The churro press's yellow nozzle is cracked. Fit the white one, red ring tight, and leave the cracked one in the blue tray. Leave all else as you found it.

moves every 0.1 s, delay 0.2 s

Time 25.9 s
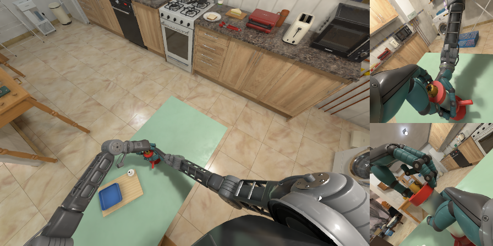C564 R439704291407520468467500595000t516541621i520559622m504549622r488557618e554645243 L448685294499600499412499453050t515483624i524416625m506420625r490457556e405616201

L501501497500458500500
L501502498500456501500e519524479
L502502498500453501500
Ri500491497m500495498r500498500 L503503498501450500500
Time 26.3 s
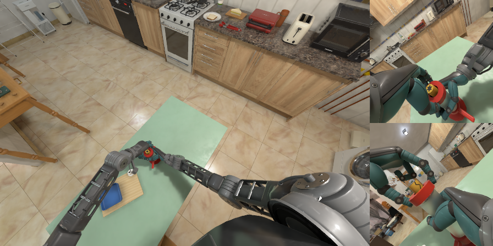C564 R439704291407520468467500595000t516541621i520559622m504549622r488557618e554645243 L448685293500600499456499410050t515483624i524416625m506420625r490457556e405620190

L502503498501448500500
L503503498500446501500
Ri500493498r500497499 L503503499499445501500
L504503499499445501500e554521525
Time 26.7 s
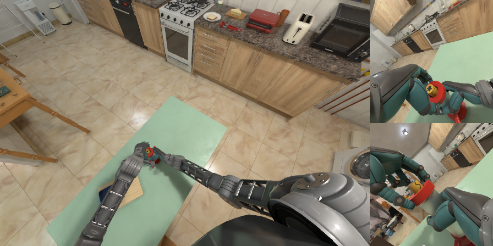C564 R439704291407520468467500595000t515541621i521558621m504549622r488557619e554645243 L449685292501600500525500403050t515484624i524417625m506421625r490457556e419633184

L504503499500445501500e552514531
L504503499500453502500
L503503499499473501500
hold
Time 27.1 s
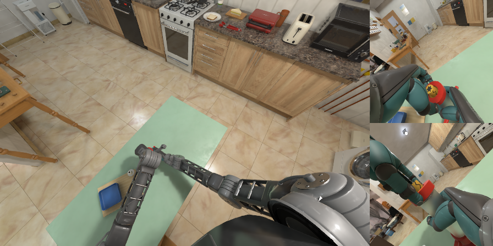C564 R439704291407520468467500594000t515541621i521558621m504549623r488557619e553645244 L449685292501600501587499450050t514484624i524417625m506421625r490457556e441642193

hold
Lt507460487m500519495
Lt504475495i499512499m500512498
L501504499499502500500t500496500i500502500m500502500
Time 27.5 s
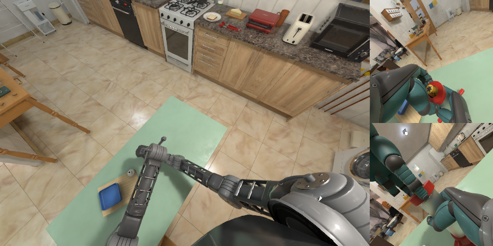C564 R439703291407520468467500594000t515541621i521558621m504549623r488557619e553645243 L449684292500600501596500472050t514484624i524417625m506421625r490457556e447643197

L501504500499504500500t499502500i500498500m500499500
L500503502499507500500t499503500i500496500m500496500
L500503503500515500500t500509499i500492500m500492500r500501502
L499501503500532500500t502512499i500491500m501488500r500501505
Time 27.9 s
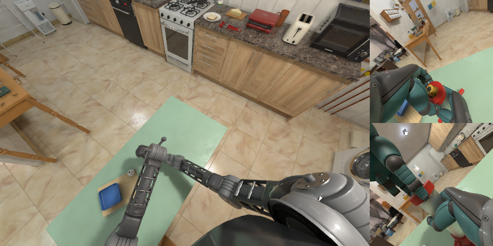C564 R439704291407520468467500594000t515541621i521558621m504549623r488557619e553645243 L449685292500600500595500470053t514486624i524416625m505420625r490457556e447643197

L498500501500546500500t502509500i500497500m501493500r500503506e455490474
L498499500500553500500t501502500i500503500m501499500r500502506
L499499500500554499500t500498501m500503500r500501505
L500499501500554499500e450473487
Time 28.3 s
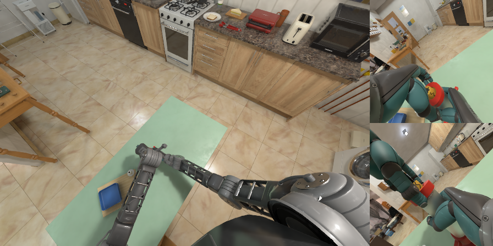C564 R439703291407520468467500595000t515541621i521558621m504549623r488557619e553645243 L449685293500600500575500434074t515497624i524407625m506409625r490459560e436641191

L500498501500552499500r500500502
L499497501500550498500
L500498501500549498500
L499498502501546499500
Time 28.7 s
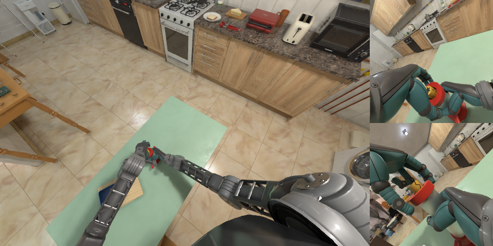C564 R439703291407520468468500595000t515541621i521558621m504549622r488557619e553645243 L449685293499600499507499400069t515496625i524412625m506412625r490460565e416631185

L500498502501544499500
L500499501500543499500e487477527
Ri500494499r500496498 L501499501499543499500
L501498501499544499500
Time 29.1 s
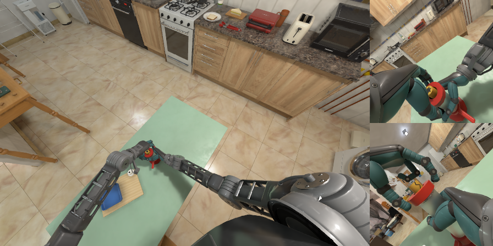C564 R439703291407520468468500595000t515541621i521558621m504549623r488557619e553645243 L449685293499600500443499418069t515495625i524412625m506412625r490460566e404619192

L503499501500548499500
L502499500500551499500
Ri500492498r501498499 L502499500499553499500
L502499500499554500500
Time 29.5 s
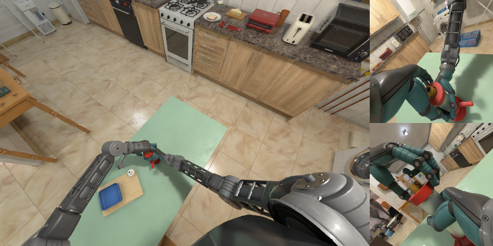C564 R439703291407520468468500595000t515541621i521559622m504549622r487556618e553645243 L449686293499600500405499469069t515495625i524412625m506412625r490460566e405614205

L502499500500554500500
L502500500500553501500e528482546
L501500500499553501500
L500499501499548501500
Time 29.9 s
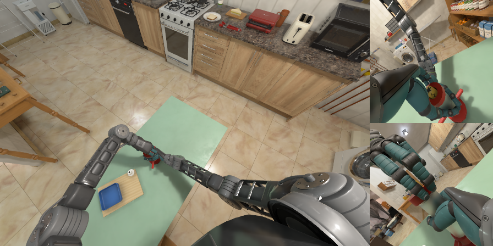C564 R439704291407520468468500595000t515541621i521559622m504549622r488556618e553645243 L449685293501600501410500544069t515495625i524412625m506412625r490460566e415611224

L500499500499530501500
hold
L499500499500502501500
hold
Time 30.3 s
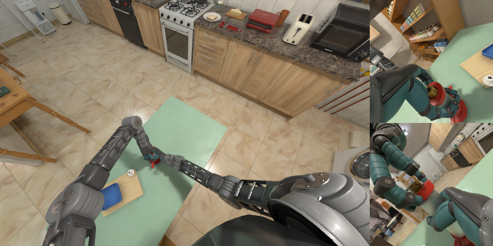C564 R439704291407520468468500595000t515541621i521559622m504549622r488556618e553645243 L450685293501600500454501589069t515495625i524412625m506412625r490460566e425606237

hold
Lt500496500i500506500m500505500
hold
Li500506500m500505500
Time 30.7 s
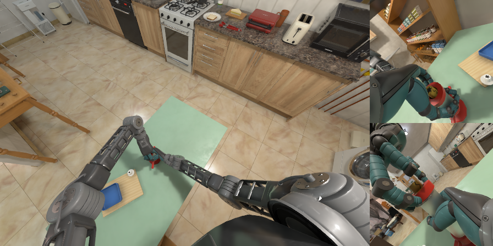C564 R439704291407520468468500595000t515541621i521559622m504549622r488556618e553645243 L449685293500600500455500590069t515495625i524412625m506412625r490460566e426606237

Lt500496500i500505500m500505500
Li500500501m500505500
Lt500496500i500499500m500505500
Lt500496500m501500500
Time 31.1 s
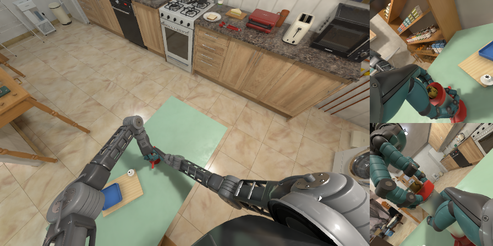C564 R439704291407520468468500595000t516541621i521559622m504549622r488556618e553645243 L449685293500600500455500589057t515490625i524418625m506419625r490460566e426606237

Lt500499500m500501500
Lt501484498i499507499m500508498r500500499
Rr500499500 Lt502470494i499515499m499516496r500500497
Lt503461489i499520497m499521494
Lr500500497
Lt503460488i498522496m500522493r500500497
hold
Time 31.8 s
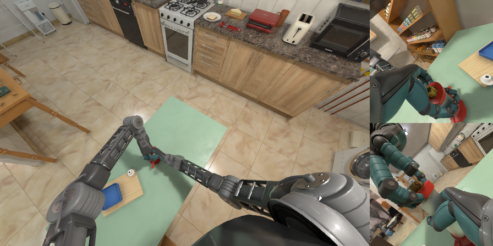C564 R439704291407520468468500595000t515541621i521559622m504549622r488557618e553645243 L449685293500600500455500589052t515486624i524418625m506421625r490460563e426606237

Lr500500497
L499500500500495500500
L499500500500476500500r500499497e486503489
L499500501500457500500
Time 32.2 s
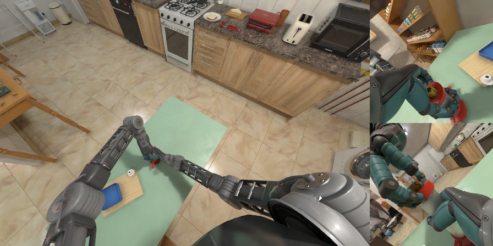C564 R439704291407520468468500595000t515541621i521559622m504549622r488557619e553645243 L449685293500600500455500589051t515486624i524418625m506421625r490460560e426606237

L498500501500447500500
L498500501500445500500t505460488r500499499
L497500500500445500500e468510454
L496500500500445499500
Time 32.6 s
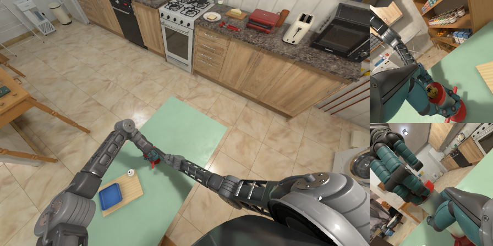C564 R439703291407520468467500595000t515541621i521559622m504549622r488557619e554645243 L449685293500600500417500556051t514486624i524419625m506421625r490459557e417609228

L496500500501445499500r500499499
L497501500501446500500
L498501499501451500500
L498501499501457500500
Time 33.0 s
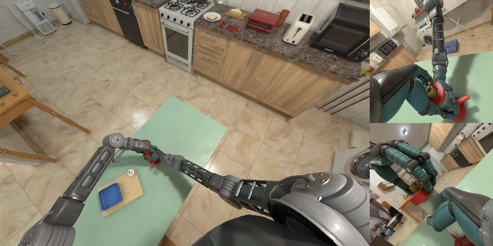C564 R439703291407520468467500594000t515541621i521559622m504549623r488557619e554645243 L449685293500600499402500480051t514486624i524419625m506421625r490458556e406613209

L498501499501459500500
L498502499500460501500e502510477
L499502498500461501500
L500502498500459500500
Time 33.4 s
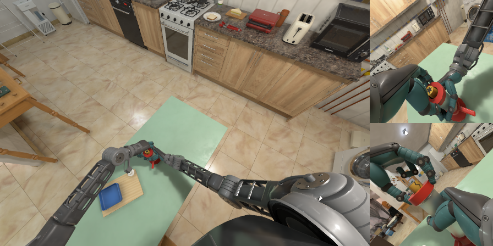C564 R439703291408520468467500594000t516541621i521559622m504549623r488557619e554645243 L449685293500600500435500424051t515486624i524419625m507421625r490457556e401614195

L499503498500456500500
L499503498500452501500
L500503497500448502500
L500503497500446502500
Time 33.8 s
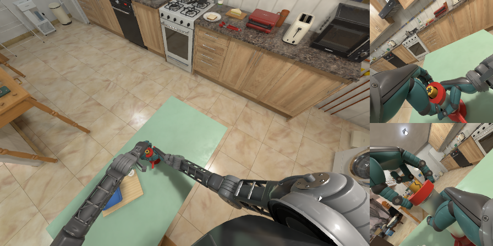C564 R439704291407520468467500595000t515541621i521559622m504549623r488557619e553645243 L449685293501600499489500401051t515486624i524419625m507421625r490457556e407622188

L501504497500445501500t505460488m499522494
L501504498499445501500
L501504497499445501500e551518530
L502504497499453501500e542510528
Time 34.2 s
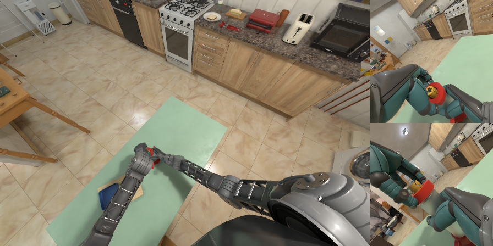C564 R439704291407520468467500594000t515541621i521559622m504549623r488557619e553645243 L449684293501600501561500421051t515486624i524419625m506422625r490457556e425636189

L501503497499473502500
hold
L500504498
hold
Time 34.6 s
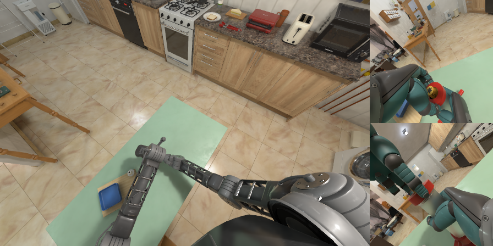C564 R439704291407520468467500595000t515541621i521559622m504549623r488557619e553645243 L449684293501600501596500471051t515487624i524420625m506422625r490457556e441641198

L500504498499501500500t502474495i499512499m500512497
L500504498499502500500t500496500i500502500m500502500
L500504499499504500500t500502500i500498500m500498500
L502504501499506500500t500503500i500496500m500496500
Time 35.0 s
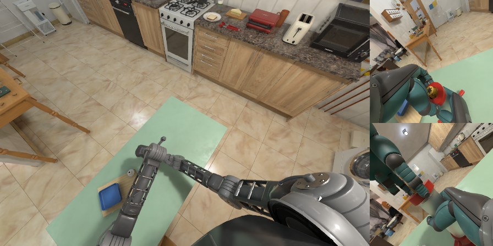C564 R439704291407520468467500595000t515541621i521559622m504549622r488557619e553645243 L449684293500600501596500471052t516487624i524419625m506422625r490457556e441641199

L502503503499515500500t500508499i500492500m500492500r500501502
L501501503499532500500t500509499i499489500m500489500r500501505
L499499501500546500500t500505500i499495500m500491500r500501505e457487476
L498499500500552500500t499500500i500501500m500497500r500501506
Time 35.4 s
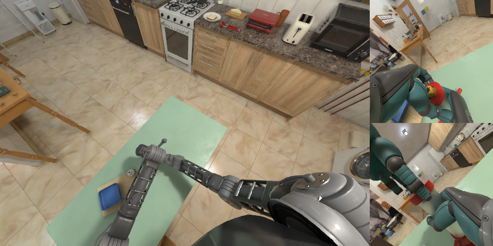C564 R439703291407520468468500595000t515541621i521559622m504549622r488557619e553645243 L449685293500600500590500456064t516494624i524413625m506416625r490458557e439641198

Rt502522491i500491497 L499499501500554499500m500501500r500501505
L500499501500554499500t500498500i500502500m500502500r500501504e453471486
L499498501501553499500
L498497501501550499500r500500501
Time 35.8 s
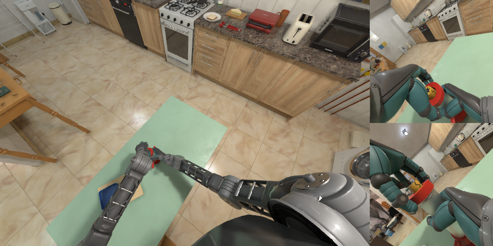C564 R439704291407520468468500595000t515541621i521559621m504549622r488557619e553645243 L450685293500600499535499406070t515496624i524411625m506411625r490459564e421634188

L499498501500547499500r500500501
L500498502500544499500
L500498502500541499500
L500498501500540499500e488477524
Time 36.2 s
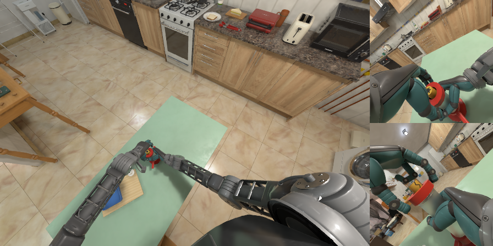C564 R439704291407520468468500595000t515540621i521558621m504549622r488557619e553645243 L449685293499600500465499406069t515495624i524411625m506411625r490460566e405621189

L500499501500540499500
L500498502500541499500
L502499501499545499500
L502499501500550499500
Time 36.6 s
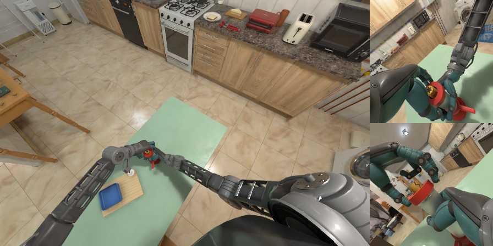C564 R439703291407520468468500595000t515540621i521558621m504549622r488557619e554645243 L449685293499600500420499440069t515495624i524411625m506411625r490460566e400611198

Ri499493498m501494497 L502499501500553499500
L502499500500553500500
L502499500499553501500e528489548
L501500499499553501500
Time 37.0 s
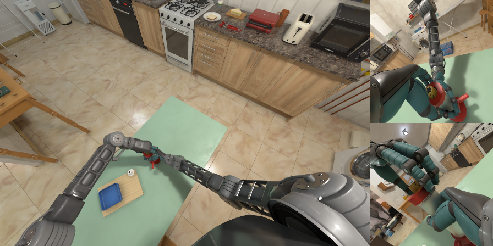C564 R439703291407520468468500595000t515541621i521558621m504549622r488557619e554645243 L449685293501600501400500509069t515495624i524411625m506411625r490460566e407611213

L501499500500554501500e531484543
L501500499500553501500
L499499500499538501500
L499500500499517501500
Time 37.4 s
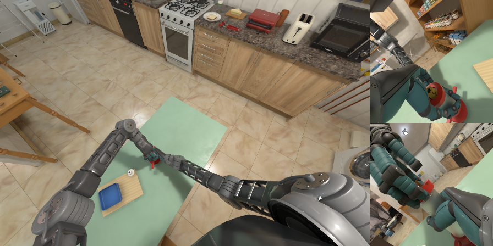C564 R439703291407520468468500595000t515541621i521558621m504549622r488557619e554645243 L449685293501600501435500576069t515495624i524411625m506411625r490460566e419606231

L499500500
hold
L500500500500500501500t500496500i500503500m500502500
L500500500t500494500i500506500m500505500
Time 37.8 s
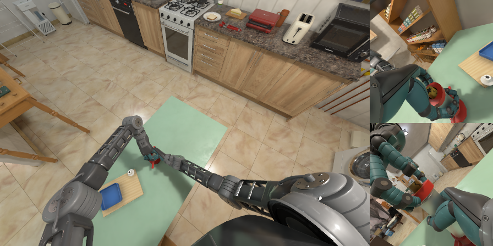C564 R439703291407520468468500595000t515541621i521558621m504549622r488557619e553645243 L449685293501600500455500589069t515495624i524411625m506411625r490460566e424604237

Lt500494500i500506500m500505500
Rm501495498r500498499 Lt500494500i500506500m500505500
Lt500495500i500505500m500505500
Lt499500500i500500501m500505500
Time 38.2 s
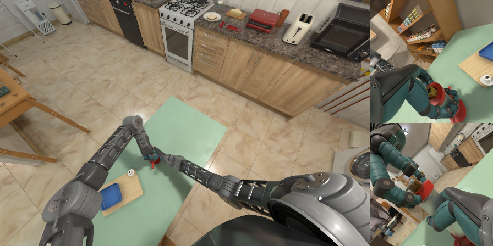C564 R439703291407520468468500595000t515541621i521558621m504549622r488557619e553645243 L449685293500600500455500589058t515490624i524417625m506416625r490460566e424604237

Lt500501500m500505500
Rm499496498 Lt500489499i499505499m500504499r500500499
Lt502473496i499514498m500510497r500500497
Lt503460490i499520497m500517495
Lt503460489i498520497m500518495r500500497
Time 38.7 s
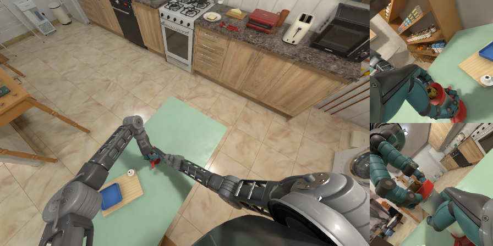C564 R439703291407520468467500595000t516541621i521558621m505549622r488557618e553645243 L449685293500600500455500589054t515488624i524418625m506420625r490460565e424604237

Lt503459488i498522496m500520495r500500497
Rm501495498
Lr500500497
hold
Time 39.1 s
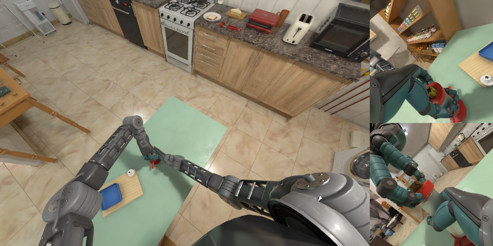C564 R439703291407520468468500595000t515541621i521558621m504549622r488557618e553645243 L449685293500600500455500589051t515486624i524419625m506420625r490460562e424604237

Lr500499497
L500500500500485500500
L499500501500463500500e479505481
L498500501500449500500r500499498
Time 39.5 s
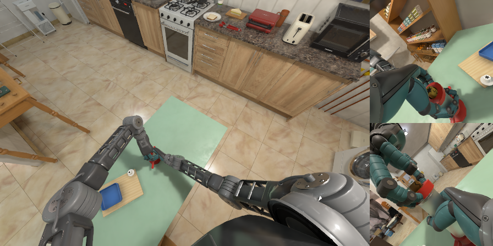C564 R439703291407520468468500595000t516541621i521558621m505549622r488557618e553645243 L449685293500600500455500589051t515486624i525419625m506420625r490459559e424604237

L498500501500446499500
L498500501500446499500e468509456
L497500500500445499500t506460488m499520494r500499499
L497500500500445500500
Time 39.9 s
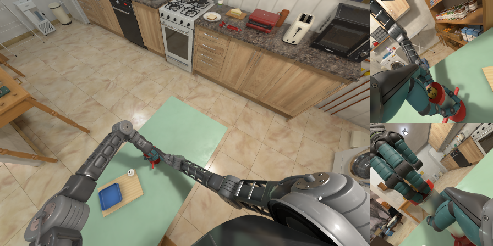C564 R439703291407520468467500595000t516541621i521558621m505549622r488557618e554645243 L449685293499600500411499545051t514486624i525419625m506420625r490458556e414607226

L497501500501446500500e476501455
L498501500501450500500
L498501499501456500500e490505466
L499502499501460500500e499514469
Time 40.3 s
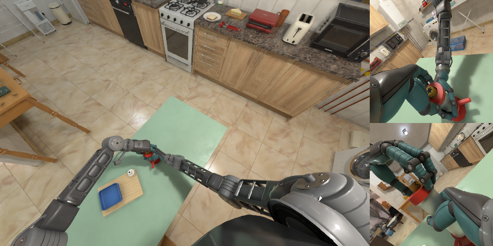C564 R439704291407520468467500594000t516541621i521558621m505549622r488557618e553645243 L449685293499600499405499468051t516486624i525419625m506421625r490457555e402609207

L499502499501461500500
L498502499500461500500
L498502499500461500500
L500503499500458501500
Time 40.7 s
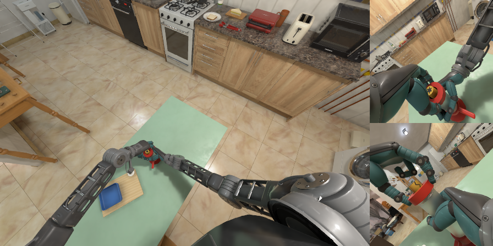C564 R439704291408520468467500594000t516541621i521558621m505549622r488557618e553645243 L449685293500600500441500419051t517486624i525419625m506421625r490457555e400613195

L500503498500454501500
L500503498500450501500t502459487i497522496
L499503498500447502500
L500504498500445502500
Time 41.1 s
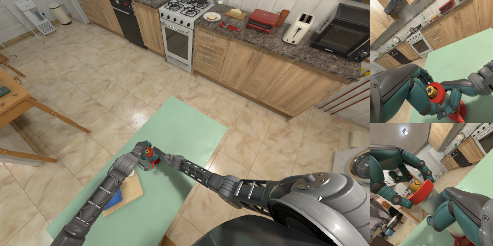C564 R439704291408520468467500594000t516541621i521558621m505549622r488557618e553645243 L449684293501600499497499400051t517486624i525419625m506421625r490457555e407622188

L501504498500445501500
L501504498499445501500
L501504498498446502500
L501504498498462502500e535508524
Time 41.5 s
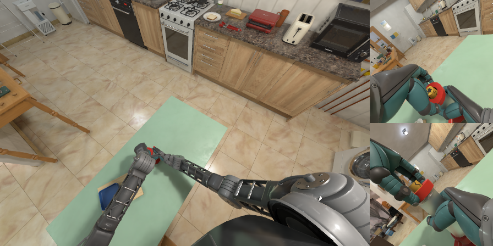C564 R439704291407520468467500594000t516541621i521558621m505549622r488557618e553645243 L449684293502600501568500427051t516486624i524419625m506421625r490457555e425636191

L501504497
hold
hold
L500504498t503465491i498519497m501516496
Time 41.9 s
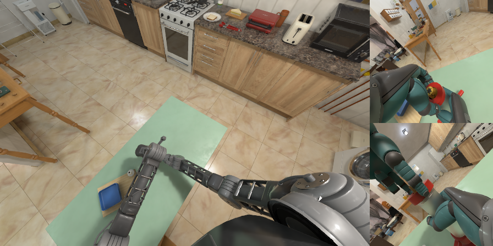C564 R439704291407520468467500595000t516541621i521558621m505549622r488557618e553645243 L449684293501600501596500471051t515486624i524419625m505421625r490457555e439640200

L500504498499503501500t501485498i499508500m500507499
Rt503523490 L500504500499506500500t500501500i500499500m500499500
L500504502499511500500t500502500i500497500m499497500
L500503502499526500500t500504500i500495500m500495500
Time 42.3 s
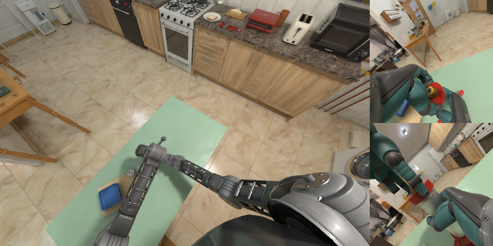C564 R439704291407520468467500595000t516541621i521558621m505549622r488557618e553645243 L449684293500600501595500469052t515487624i524419626m506420625r490457555e439640200

L500501501499543501500t500510500i500490500m500489500r500502504e461488478
L498500500500552501500i500495500m501492500r500501505
L499500500500554500500t500504500m501497500r500501505
L500499500500554499500t500499500i499502500r500501506e453472484
